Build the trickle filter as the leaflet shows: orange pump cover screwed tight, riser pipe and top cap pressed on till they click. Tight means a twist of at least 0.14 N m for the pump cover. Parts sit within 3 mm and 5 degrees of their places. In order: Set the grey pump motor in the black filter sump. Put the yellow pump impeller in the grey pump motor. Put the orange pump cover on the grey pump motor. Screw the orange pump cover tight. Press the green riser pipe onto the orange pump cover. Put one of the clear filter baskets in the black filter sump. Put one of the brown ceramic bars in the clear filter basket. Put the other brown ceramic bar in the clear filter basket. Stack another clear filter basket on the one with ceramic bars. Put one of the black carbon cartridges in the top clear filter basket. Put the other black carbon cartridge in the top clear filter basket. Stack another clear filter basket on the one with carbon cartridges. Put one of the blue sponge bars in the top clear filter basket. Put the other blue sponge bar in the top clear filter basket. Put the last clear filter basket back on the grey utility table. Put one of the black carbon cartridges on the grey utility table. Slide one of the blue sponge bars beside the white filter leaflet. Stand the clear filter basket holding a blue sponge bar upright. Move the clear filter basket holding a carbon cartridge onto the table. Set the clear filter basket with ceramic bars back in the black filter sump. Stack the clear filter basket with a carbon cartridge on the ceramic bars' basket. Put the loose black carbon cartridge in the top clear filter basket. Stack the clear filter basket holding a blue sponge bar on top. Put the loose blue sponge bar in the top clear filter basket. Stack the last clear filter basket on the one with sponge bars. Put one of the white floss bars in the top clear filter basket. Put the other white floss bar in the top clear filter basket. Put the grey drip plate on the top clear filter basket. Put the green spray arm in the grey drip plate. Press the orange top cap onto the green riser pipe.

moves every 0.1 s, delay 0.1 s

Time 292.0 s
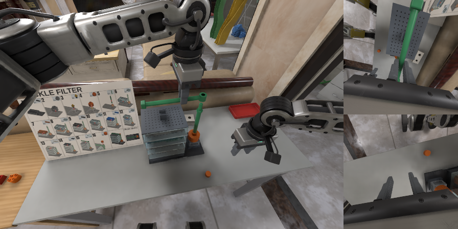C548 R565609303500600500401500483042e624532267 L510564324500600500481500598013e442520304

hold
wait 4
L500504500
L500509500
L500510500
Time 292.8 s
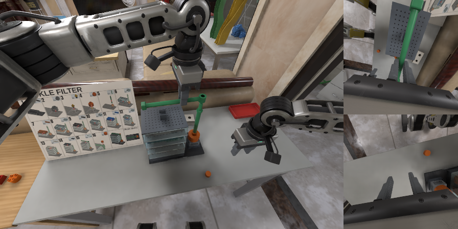C548 R565609303500600500401500483042e624532267 L510566324500600500481500598013e442521304

L500510500
L500510500
L500511500
L500513500
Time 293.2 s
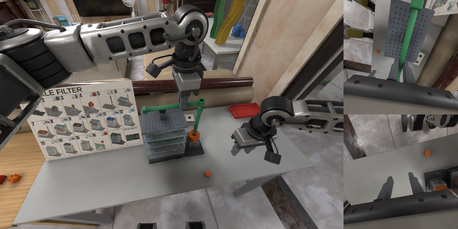C548 R565609303500600500401500483042e624532267 L510570324500600500481500598013e442523304

L500514500
L500512500
L500508500
hold
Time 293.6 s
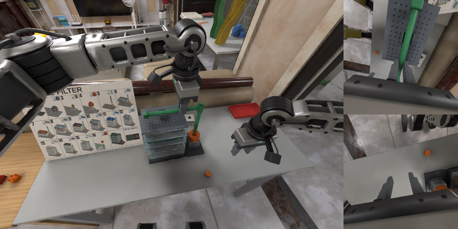C548 R565609303500600500401500483042e624532267 L510576324500600500481500598013e441526304

hold
L500501500500500501515
L500501500500500501511
hold
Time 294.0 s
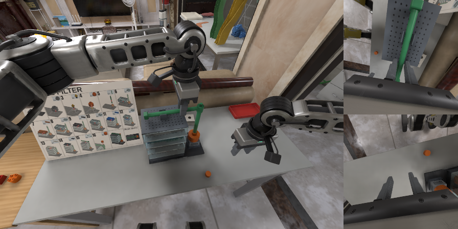C548 R565609303500600500401500483042e624532267 L511576324500600500481500598020e441527304

hold
R499500500 L500499500
R495503498 L500494500
R489506495 L500487500
